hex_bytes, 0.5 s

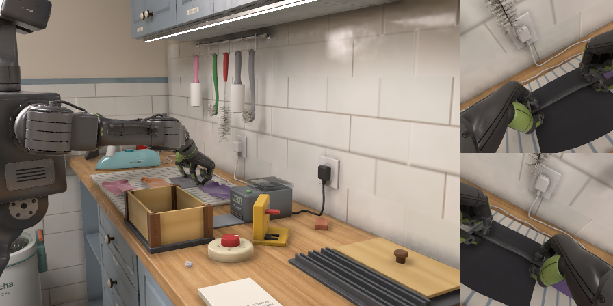R -108 380 1586, -10 97 22, 90 0 43, 0, tips 17 36 122, 17 58 122, 6 44 67, -10 40 60, -21 40 54. L -167 379 1713, 10 97 -22, -91 0 -42, 0, tips 17 -36 122, 16 -58 123, 6 -44 67, -10 -40 60, -21 -39 54. Base. Camera 406, 0 17 99, 100 1 0

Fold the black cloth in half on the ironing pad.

7F680580E7F98077FDECC8007E18107F98228158028008147F580F8047F88097FD8037FF80B800800800EC77FC82380E7FA7E28108028008147FA7F58167F97F4812800800800
